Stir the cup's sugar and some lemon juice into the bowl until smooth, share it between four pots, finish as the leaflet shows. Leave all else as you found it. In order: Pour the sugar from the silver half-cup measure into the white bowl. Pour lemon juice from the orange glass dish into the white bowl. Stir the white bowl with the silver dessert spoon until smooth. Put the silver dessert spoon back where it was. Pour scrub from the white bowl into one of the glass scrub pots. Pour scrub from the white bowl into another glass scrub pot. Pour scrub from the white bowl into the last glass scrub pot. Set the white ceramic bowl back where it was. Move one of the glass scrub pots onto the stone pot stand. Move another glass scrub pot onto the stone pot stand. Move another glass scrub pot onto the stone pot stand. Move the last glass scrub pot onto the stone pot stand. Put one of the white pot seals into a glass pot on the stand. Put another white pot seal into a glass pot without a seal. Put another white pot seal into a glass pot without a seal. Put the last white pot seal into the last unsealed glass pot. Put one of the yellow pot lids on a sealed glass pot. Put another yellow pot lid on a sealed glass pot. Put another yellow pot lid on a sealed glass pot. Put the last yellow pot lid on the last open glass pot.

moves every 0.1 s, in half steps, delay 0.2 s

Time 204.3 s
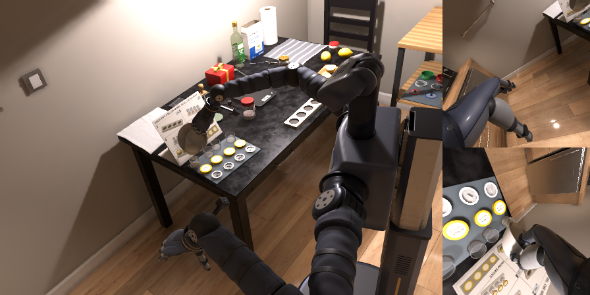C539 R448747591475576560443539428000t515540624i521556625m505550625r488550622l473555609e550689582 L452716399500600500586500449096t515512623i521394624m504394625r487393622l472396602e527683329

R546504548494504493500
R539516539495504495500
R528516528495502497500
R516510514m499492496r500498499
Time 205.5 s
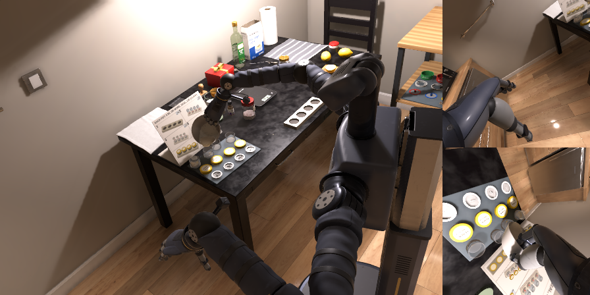C539 R462747604482581556443538427000t515540624i522556625m504550625r488550622l473555609e559690587 L453716399500600500586500449096t515512623i521394624m504394625r487393622l472396602e527683329

hold
Rm500494497r500497499
hold
hold
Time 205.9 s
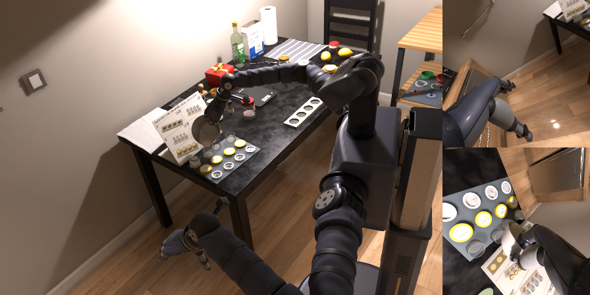C539 R462747604482581556443538427000t515540624i522556625m504550625r488550622l473555609e559690587 L453716399500600500586500449096t515512623i521394624m504394625r487393622l472396602e527683329

hold
hold
hold
hold
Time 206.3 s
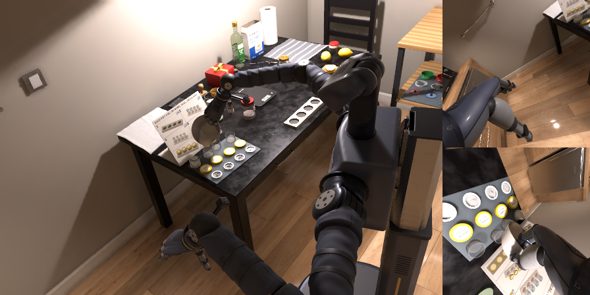C539 R462747604482581556443538427000t515540624i522556625m504550625r488550622l473555609e559690587 L453716399500600500586500449096t515512623i521394624m504394625r487393622l472396602e527683329

hold
hold
hold
hold
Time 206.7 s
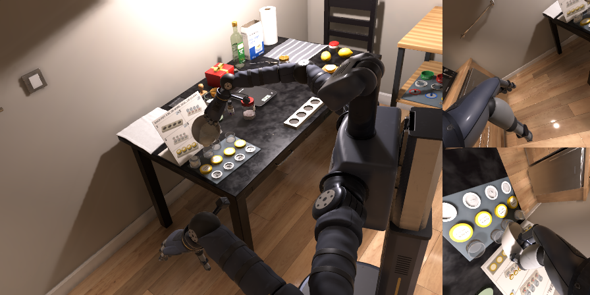C539 R462747604482581556443538427000t515540624i522556625m504550625r488550622l473555609e559690587 L453716399500600500586500449096t515512623i521394624m504394625r487393622l472396602e527683329

hold
hold
hold
hold
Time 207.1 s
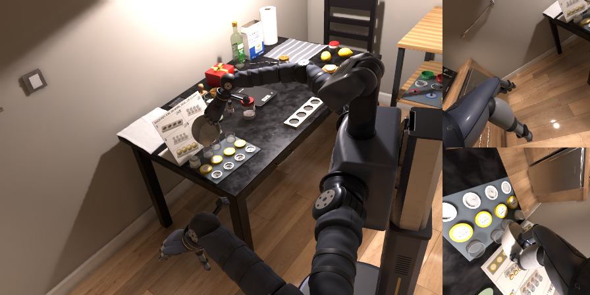C539 R462747604482581556443538427000t515540624i522556625m504550625r488550622l473555609e559690587 L453716399500600500586500449096t515512623i521394624m504394625r487393622l472396602e527683329

hold
hold
hold
hold
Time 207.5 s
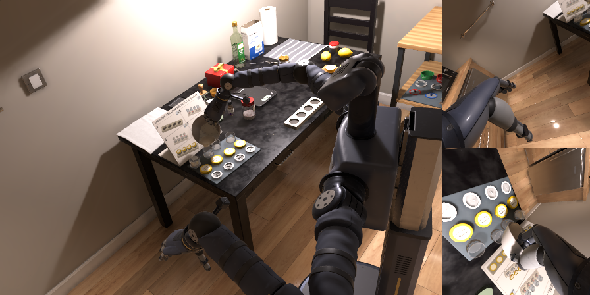C539 R462747604482581556443538427000t515540624i522556625m504550625r488550622l473555609e559690587 L453716399500600500586500449096t515512623i521394624m504394625r487393622l472396602e527683329

hold
hold
hold
hold
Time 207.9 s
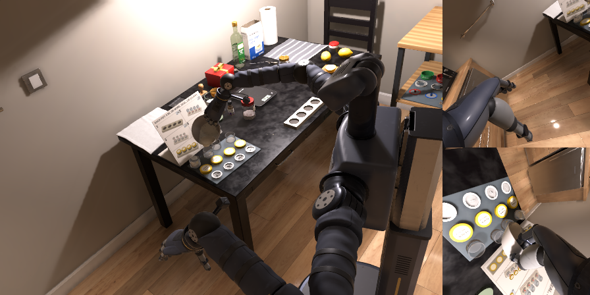C539 R462747604482581556443538427000t515540624i522556625m504550625r488550622l473555609e559690587 L453716399500600500586500449096t515512623i521394624m504394625r487393622l472396602e527683329

hold
Rt496524489m501495497r500496498l501496499
hold
hold
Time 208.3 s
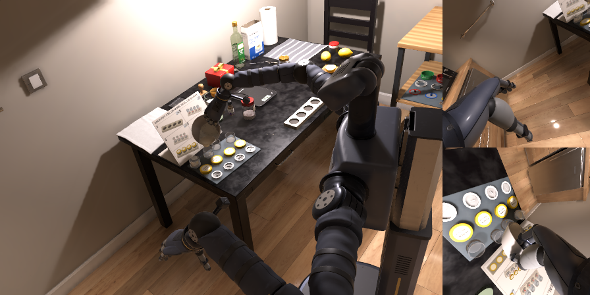C539 R462747604482581556443538427000t515540624i522556625m504550625r488550622l473555609e559690587 L453716399500600500586500449096t515512623i521394624m504394625r487393622l472396602e527683329

hold
hold
hold
hold
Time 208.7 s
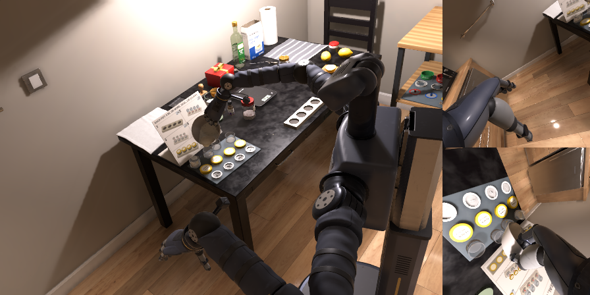C539 R462747604482581556443538427000t515540624i522556625m504550625r487550622l473555609e559690587 L453716399500600500586500449096t515512623i521394624m504394625r487393622l472396602e527683329

R499498498502500499500
R498500494512500499500
R496502486524500498500
R497500480530500494500e483480492
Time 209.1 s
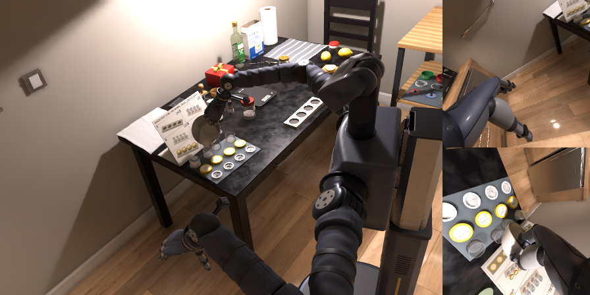C539 R462747604482581556443538427000t515540624i522556625m504550625r487550622l473555609e559690587 L453716399500600500586500449096t515512623i521394624m504394625r487393622l472396602e527683329

R496496478531504494500i498487494m500494497r501495498l500496499e476474488
R496494476535508493500
R495494474535510493500
R495492474537510492500
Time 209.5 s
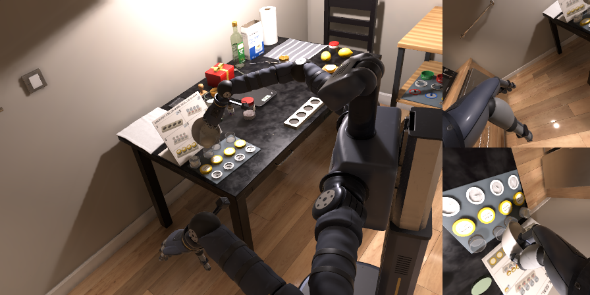C539 R461747601486568572445555437000t515540624i522556625m504550625r488550622l473554609e556687586 L453716399500600500586500449096t515512623i521394624m504394625r487393622l472396602e527683329

R493492475539512492500
R493492473540514494500
R492494469538512494500
R493496467538512494500e446492452
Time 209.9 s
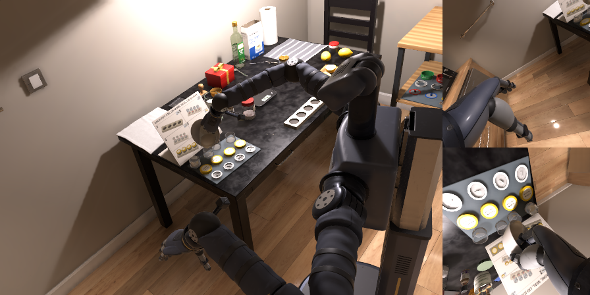C539 R460746597497546589445573460000t515540624i521555624m504550625r488550622l473553609e547683580 L453716399500600500586500449096t515512623i521394624m504394625r487393622l472396602e528683329

R494498470536512497500
R495496483522506498500
R500498494508502500500
hold
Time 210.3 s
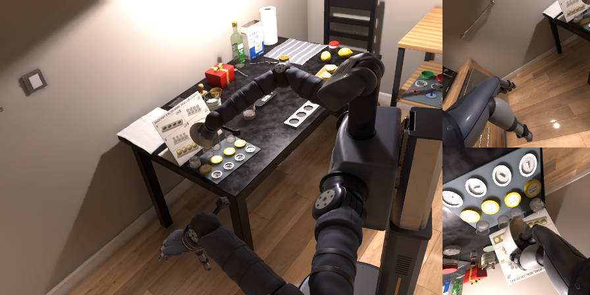C539 R459744591507520598446583487000t515539624i521555624m504550625r488550622l473553609e535682570 L453716399500600500586500449096t515512623i521394624m504394625r487393622l472396602e527683329

R502500499500500500500
hold
R499498498
hold
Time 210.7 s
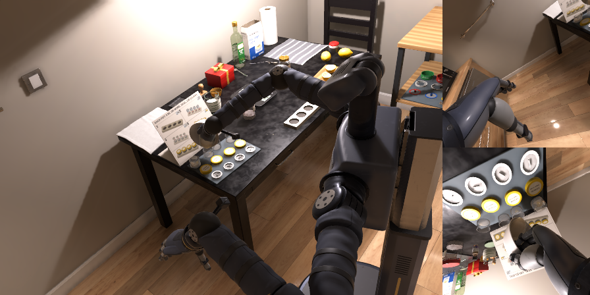C539 R459744590508516598446584491000t515539624i521554624m504550625r488550622l473552609e534683569 L453716399500600500586500449096t515512623i521394624m504394625r487393622l472396602e527683329

hold
R502502499511492501500
R503504497519486501500
R503502495515490500500
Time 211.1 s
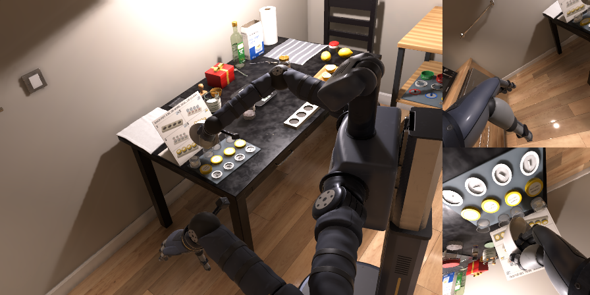C539 R458744590508516598446584490000t515539624i521554624m504550625r488550622l473552609e534683569 L453716399500600500586500449096t515512623i521394624m504394625r487393622l472396602e527683329

R501498498506496500500i499489496r501494497l499498499
hold
hold
hold
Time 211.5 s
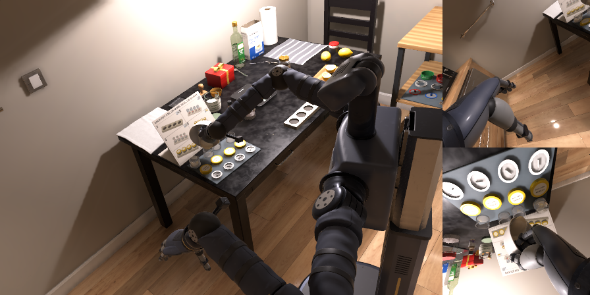C539 R459744589501507600447585495000t515539624i521554624m504550625r488550622l473552608e534683569 L452716399500600500586500449096t515512623i521394624m504394625r487393622l472396602e527683329

hold
hold
hold
hold
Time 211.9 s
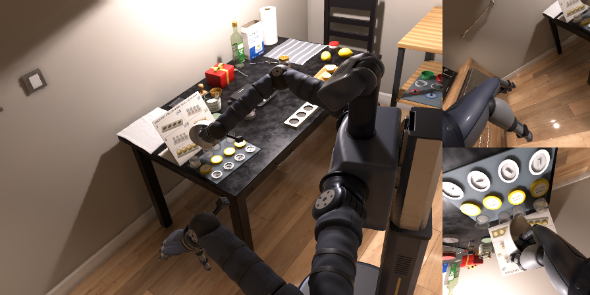C539 R459744589501507600447585495000t515539624i521554624m504550625r488549622l472552608e534683569 L453716399500600500586500449096t515512623i521394624m504394625r487393622l472396602e527683329

R498500494512506499500
R497502488522512496500
R497502488517508495500
R498498494
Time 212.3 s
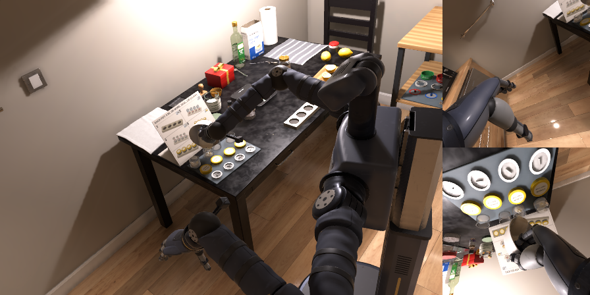C539 R459744589503504600447585498000t515539624i521554624m504550625r488549622l472552608e532684568 L453716399500600500586500449096t515512623i521394624m504394625r487393622l472396602e527683329

hold
R502498501
hold
hold
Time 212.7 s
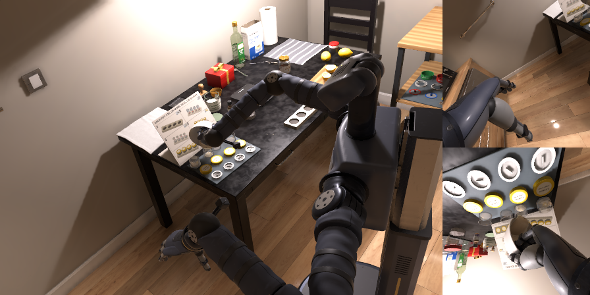C539 R458744588506496600450586507000t515539624i521554624m504550625r488549622l472552608e529685564 L452716399500600500586500449096t515512623i521394624m504394625r487393622l472396602e527683329

Rt496525488l500498500
hold
hold
hold
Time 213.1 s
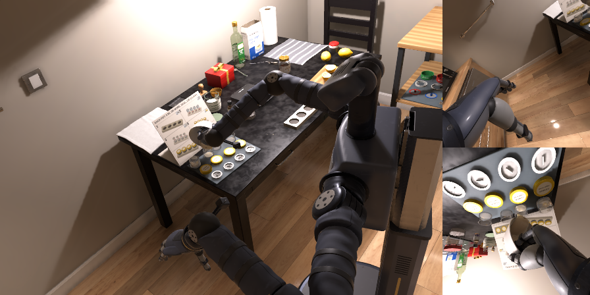C539 R458744588506496600450586506000t515539624i521554624m504550625r488549622l472551608e529685564 L452716399500600500586500449096t515512623i521394624m504394625r487393622l472396602e527683329

R505498517485494504500
R509498533465486507500
R513496542455484508500
R513500540451484509500
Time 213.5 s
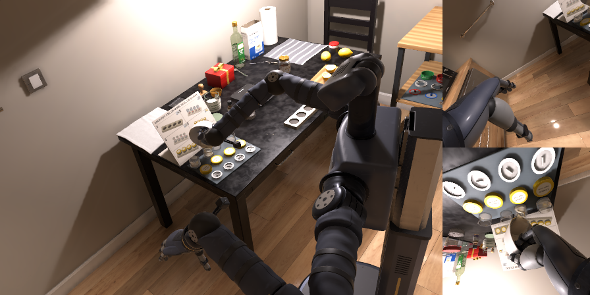C539 R458744589504501600449586502000t515539624i521554624m504550625r488549622l472551608e531685566 L452716399500600500586500449096t515512623i521394624m504394625r487393622l472396602e528683329

R509502535449482509500e575494557
R508504529451482509500e570500548
R507502527451486511500e562510539
R508502529454490512500e552518532
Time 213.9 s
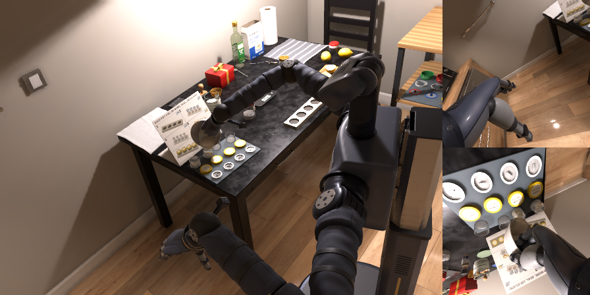C539 R460746597491536593446577465000t515539624i521555625m504550625r488549622l472551608e547682580 L453716399500600500586500448096t515512623i521394624m504394625r487393622l472396602e528683329

R507500527456490512500e544522526
R506500523459492511500e536524519
R504498514475496509500e521512511
hold
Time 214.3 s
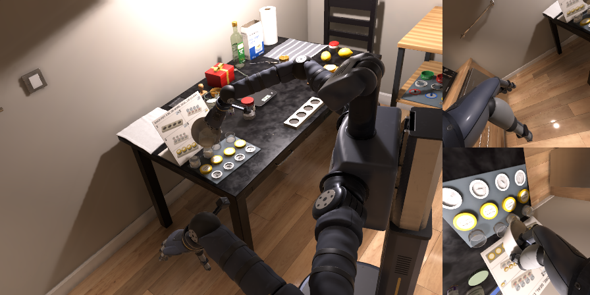C539 R461748602480564574446555437000t515540624i521555625m504550625r488549622l472552609e559686587 L453716399500600500586500449096t515512623i521394624m504394625r487393622l472396602e528683329

hold
hold
hold
hold
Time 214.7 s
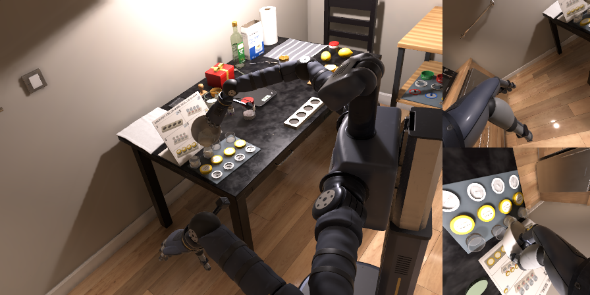C539 R461748604476571566445546430000t515540624i521556625m504550625r488549622l472552609e561687588 L452716399500600500586500449096t515512623i521394624m504394625r487393622l472396602e527683329

hold
R500498500499500502500
Rt495524488i500487494r501496498l501497499
hold
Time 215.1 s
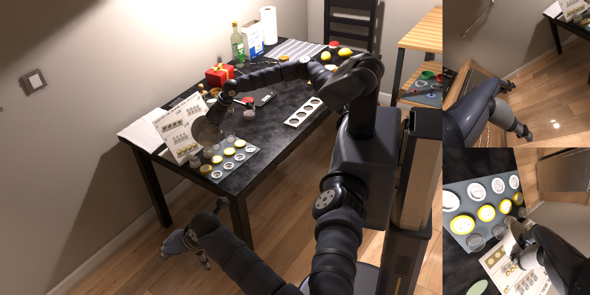C539 R461749604476571566445546430000t515540624i521556625m504550625r488549622l472552609e561687588 L453716399500600500586500449096t515512623i521394624m504394625r487393622l472396602e527683329

hold
Ri499488495
R501498498500500500500
hold
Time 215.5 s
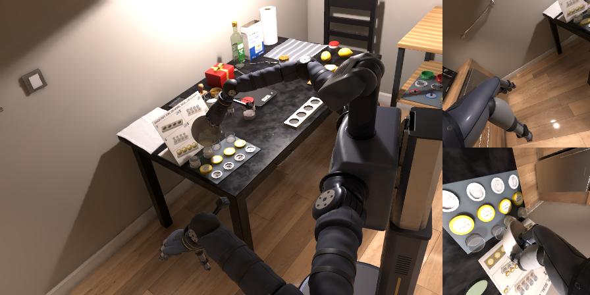C539 R461749604476571566445546430000t515539624i522555625m504550625r488549622l472552609e561687588 L453716399500600500586500449096t515512623i521394624m504394625r487393622l472396602e527683329

hold
hold
hold
hold
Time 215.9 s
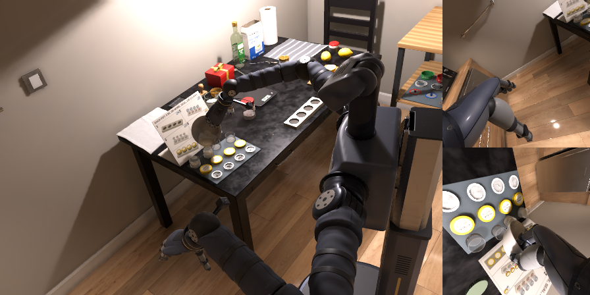C539 R461749604476571566445546430000t515539624i522555625m504550625r488549622l472552609e561687588 L453716399500600500586500449096t515512623i521394624m504394625r487393622l472396602e527683329

hold
hold
hold
hold
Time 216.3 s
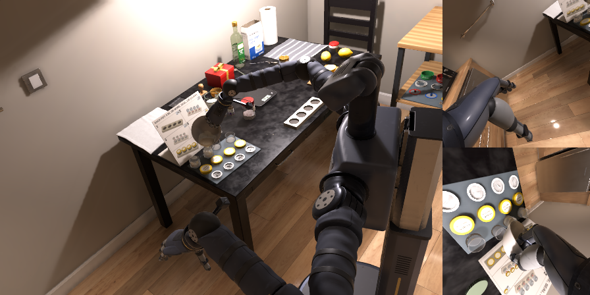C539 R461749604476571566445546430000t515539624i522555625m504550625r488549622l472552609e561687588 L453716399500600500586500449096t515512623i521394624m504394625r487393622l472396602e527683329

hold
R502494501
R513484509498508499500
R525472518495518497500
